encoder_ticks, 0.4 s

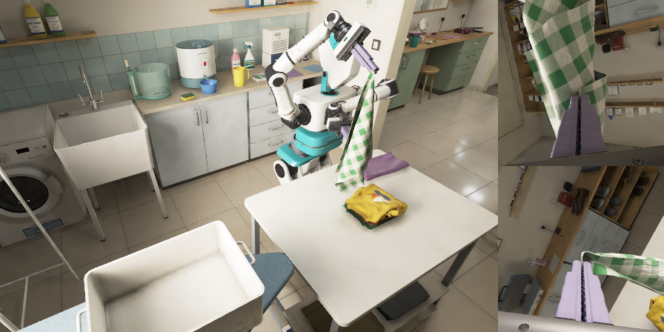R joints -8 147 63 72 -77 85 110, 480 -288 647, 88 -15 -45, -47 -24 -85, 2. L joints 119 -15 -93 97 29 -77 -77, 456 -275 344, 86 -51 -9, 51 86 0, 2. Torso joints 264. Base. Camera 1058 -1193 952, -68 45 -57, 57 82 -3
1959,3717,2765,2868,1173,3015,3303,2,3402,1875,984,3150,2380,1177,1168,2,264,0,0,2048

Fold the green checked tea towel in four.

1959,3719,2766,2868,1173,3014,3303,1,3401,1929,991,3209,2378,1198,1165,0,264,0,0,2048
